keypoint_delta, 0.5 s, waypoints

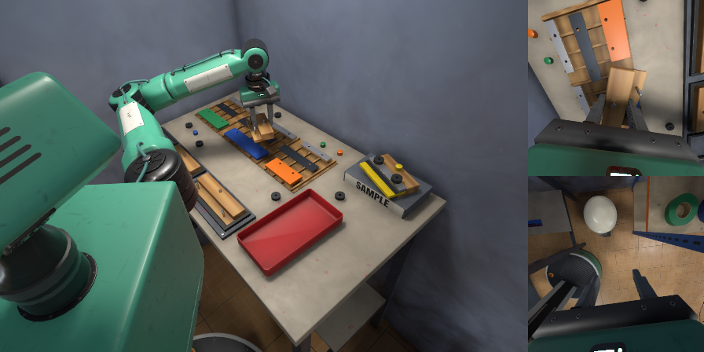R 296 532 1, 0 100 -1, 69 -1 -73, 61. L -51 533 811, 1 100 -1, -97 1 -24, 39. Base. Camera 652, -6 68 73, 100 9 0

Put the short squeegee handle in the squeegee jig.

R500500500 L500500500510499502491499497 B500500562
